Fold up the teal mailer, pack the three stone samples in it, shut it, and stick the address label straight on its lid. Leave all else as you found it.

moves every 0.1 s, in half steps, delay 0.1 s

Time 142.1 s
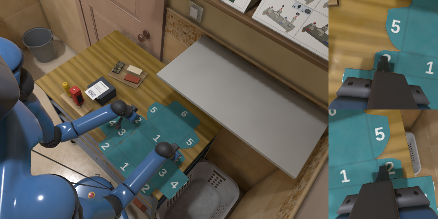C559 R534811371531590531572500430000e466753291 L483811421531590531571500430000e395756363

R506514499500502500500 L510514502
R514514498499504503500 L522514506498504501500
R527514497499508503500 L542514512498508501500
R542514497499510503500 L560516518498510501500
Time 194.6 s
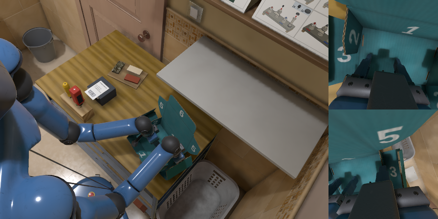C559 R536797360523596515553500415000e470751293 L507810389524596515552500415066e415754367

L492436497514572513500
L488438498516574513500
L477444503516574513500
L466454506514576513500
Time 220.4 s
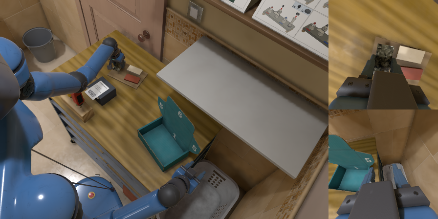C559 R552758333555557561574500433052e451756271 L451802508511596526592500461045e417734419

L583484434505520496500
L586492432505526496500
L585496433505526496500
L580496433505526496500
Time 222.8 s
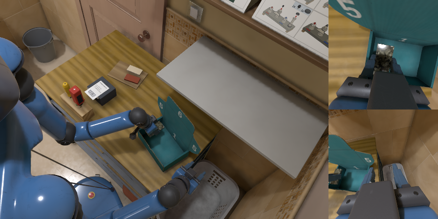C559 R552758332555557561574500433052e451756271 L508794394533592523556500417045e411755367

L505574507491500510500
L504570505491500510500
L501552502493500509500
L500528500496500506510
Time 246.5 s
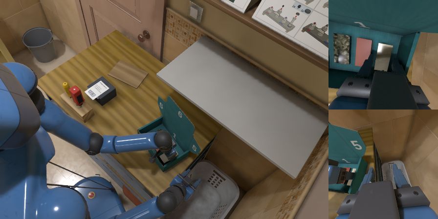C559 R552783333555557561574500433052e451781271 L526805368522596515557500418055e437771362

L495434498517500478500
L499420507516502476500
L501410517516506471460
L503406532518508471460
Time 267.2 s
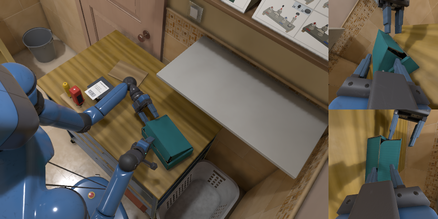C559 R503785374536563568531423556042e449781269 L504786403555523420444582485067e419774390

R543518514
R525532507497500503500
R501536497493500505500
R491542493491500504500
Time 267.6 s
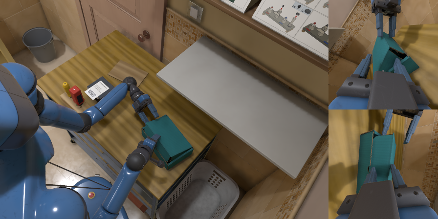C559 R509786376535562570529422555042e451781273 L504786403555523420444582485067e419774390

R491542493491500504500
R493540494491500504500
R494544496491500504500
R498536501494500502500
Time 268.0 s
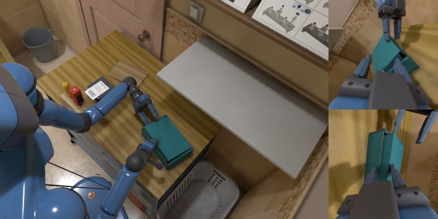C559 R507794374533568566531426560042e450781271 L504786403555523420444582485067e419774390

R500526500
R500522500
R501516502
hold
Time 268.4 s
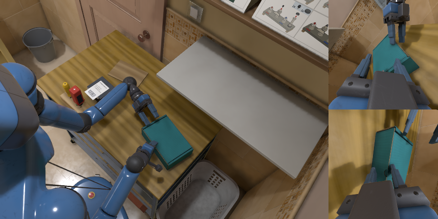C559 R506801374533569564531428562042e449781270 L504786403555523420444582485067e419774390

R501508502
hold
hold
R494472496 L497494512502500504500
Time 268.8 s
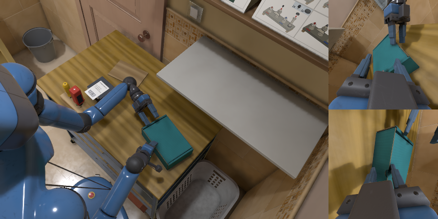C559 R506801374533569565531427561043e449781269 L504786403555523420444582485067e419774390

R486440493496502506500 L495478524503498507460
R486432504497508523500 L504474535503490516460
R486442513496516541500 L515482539500484526460
R479450522495520550500 L524494540498482531461
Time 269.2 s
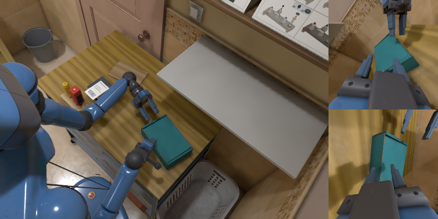C559 R504790374527574562542433561042e451781273 L505782408556529423438576483052e420773393

R471460528496520552500 L531502541498482531500
R459474531494520553500 L534506540498482531500
R448486531494518553488 L532504539498482531500
R444496531495518550500 L530504539499482533500
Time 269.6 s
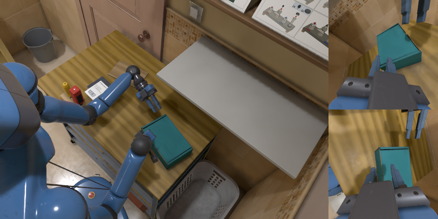C559 R496782380505582556573458554042e460779288 L511782417558541430424559472021e425770398

R442500532495520550500 L530504539499482533500
R442502532495520550500 L530504539498482531500
R442502532496520552500 L530504539500482530500
R444500533496520552500 L530504539501482532500
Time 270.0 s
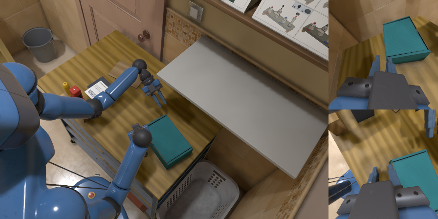C559 R483783387482582554590492542030e462777295 L518783426555554437417539460021e432764404

R444500533495520550500 L527504538499480533500
R444500533495520550500 L527502538498480531500
R444500533496518552500 L527502538498482531500
R444502533496518552500 L522504532500482530500
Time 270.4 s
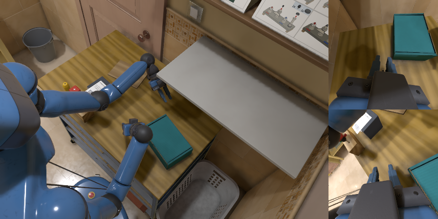C559 R471783395460573556592530527030e463776298 L524784435549567444416517448021e440755410

R447502534495520550500 L514504522500484530500
R447504534495520550500 L505500511500490520500
R447506534496520552500 L502498504
R450508535496520552500
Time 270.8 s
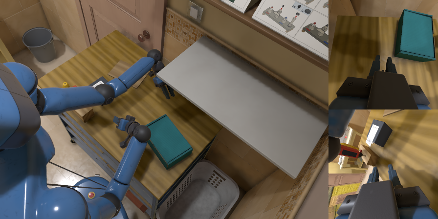C559 R459784403443556561576564513030e462776298 L527785439541574447420502440021e446747414

R452508536495520550500
R452508536495520550500
R455508537495520550500
R457510538495520550500
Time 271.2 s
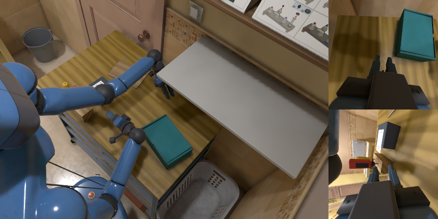C559 R448785411435534568547588500030e459777296 L527785439541574448420502440021e446747414

R458510540497520549500
R461510541497520545500
R464512542496516537500
R464514544498508520500
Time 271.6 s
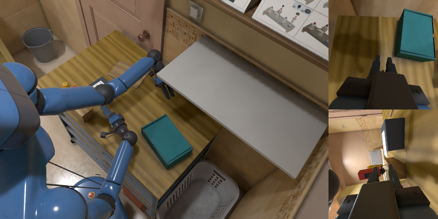C559 R439788420437514577512599492030e457777297 L527785439541574448420502440021e446747414

R466516543501504506500
R474514535
R480510524
R489504511
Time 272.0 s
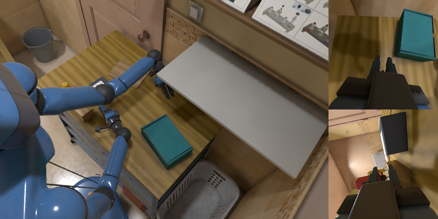C559 R433791428439510579506599492030e455775303 L527785439541574448420502440021e446747414

hold
hold
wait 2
R498498501
R497498499
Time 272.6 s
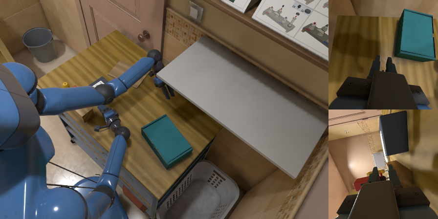C559 R432791429439510579506599492030e455774305 L527785439541574448420502440021e446747414

R499498498
hold
hold
hold
R488508512503500501500
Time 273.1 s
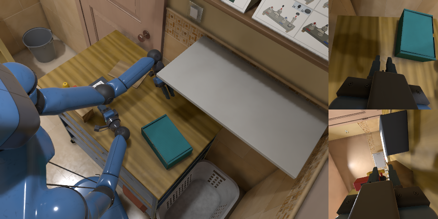C559 R432791429439510579506599492030e455774305 L527785439541574448420502440021e446747414

R474518526503498503500
R468518533504498505500
R468514533506500504500
R471510534505500502500
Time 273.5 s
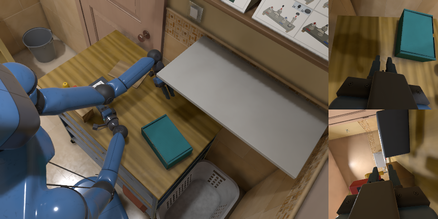C559 R427794434438507578504600494030e454772310 L527785439541574448420502440021e446747414

R470506532
R477502527501500502500
R482500519
R491500510
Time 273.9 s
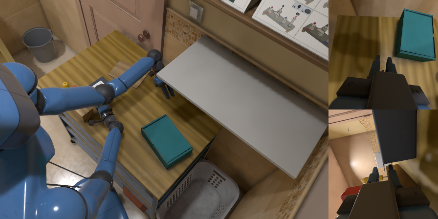C559 R421795441438504578502600497030e453767319 L527785439541574448420502440021e446747414

hold
hold
R501498497500500500470
hold
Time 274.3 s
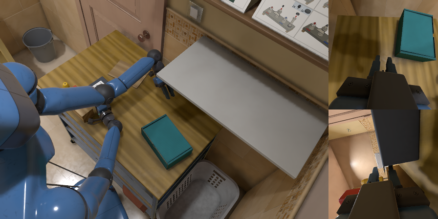C559 R420795442438504578502600497030e452766321 L527785439541574448420502440021e446747414

R500500500
hold
hold
hold
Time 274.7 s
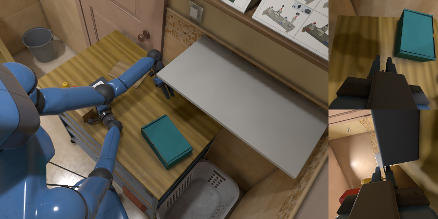C559 R420795442438504578502600497009e452766321 L527785439541574448420502440021e446747414

hold
hold
R500484500
R503468497
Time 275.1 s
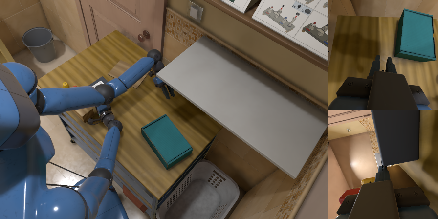C559 R420795442438504578502600497000e452766321 L527785439541574448420502440021e446747414

R515454478
R532448458
R548462438
R555484426
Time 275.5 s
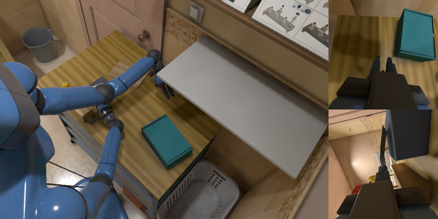C559 R424786438438504578502600497000e453771313 L527785439541574447420502440021e446747414

R560494422
R562494426
R565496429498502501500
R571496432496504502500
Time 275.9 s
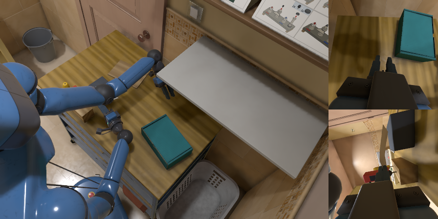C559 R437784421438504579502600497000e456777297 L527785439541574448420502440021e446747414

R579496440497504503500
R585496449497504503500
R586498452494504502500
R586498452494506502500
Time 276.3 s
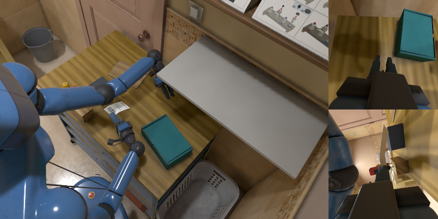C559 R454783408441506580500600493000e457779287 L527785439541574448420502440021e446747414

R588498451495506504500
R588496451495504504500
R588496451494504502500
R588496451496506502500
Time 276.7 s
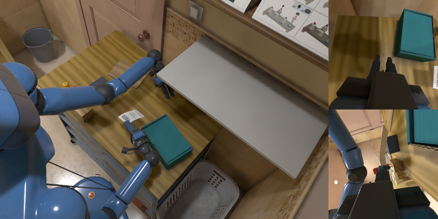C559 R473782397444508582498599489000e459780284 L527785439541574448420502440021e446747414

R586498452494506502500
R586498452494506502500
R588496451494504502500
R588496451494504502500
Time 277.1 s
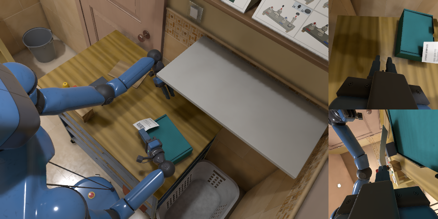C559 R492782386448511585496599485000e463779283 L527785439541574448420502440021e446747414

R588496451496506502500
R584496453496506502500
R569498462495506504500
R549498472494504502500
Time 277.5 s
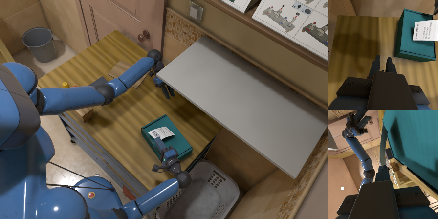C559 R511781375451513586493598481000e472778283 L527785439541574448420502440021e446747414

R524498485496502502500
hold
hold
hold
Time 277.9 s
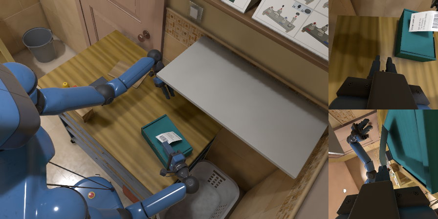C559 R518781371452514587491597479000e475777283 L527785439541574448420502440021e446747414

R500500500
R498500505500500496500 L497500482497500497500
R490498513499502492500 L490502452491500493500
R487504514494500487500 L485506430488500492500
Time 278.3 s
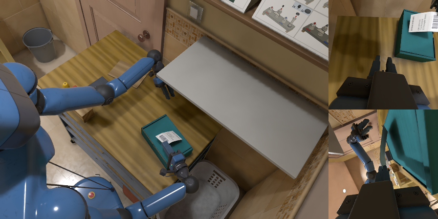C559 R518781372453515587493597479000e475777284 L527785438542574447420503440021e445749413

R491518508488498483500 L483504425487500490500
R497526503486498482500 L483504425487500490500
R497530503484498483500 L484506426491500493500
R497530503483498481500 L484508428494502496500
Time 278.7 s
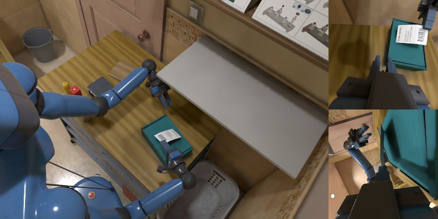C559 R516785374454527585504596472000e474777284 L523786422547566441420503440021e438761403

R499530503483498481500 L484508428
R498528501483498481500 L486506436
R498520501483498481500 L488504451
R500514500487498486500 L491502469
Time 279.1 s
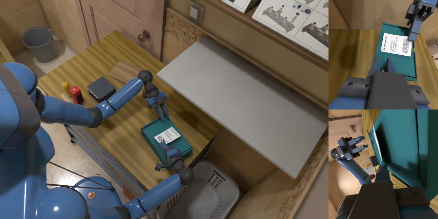C559 R516791374458544580518590460000e473777285 L520788407548563439420502440021e432769393

hold
hold
hold
L500500500
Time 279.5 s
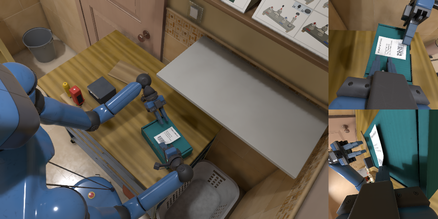C559 R516793375460550577524586455000e473777286 L519788403548563439420502440021e430770391

hold
R497498499
hold
hold
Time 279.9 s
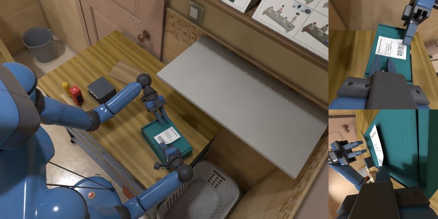C559 R516793374460550577523586455000e473777286 L519788403548563439420502440021e430770391

hold
L518500475
L535502450
L541504439
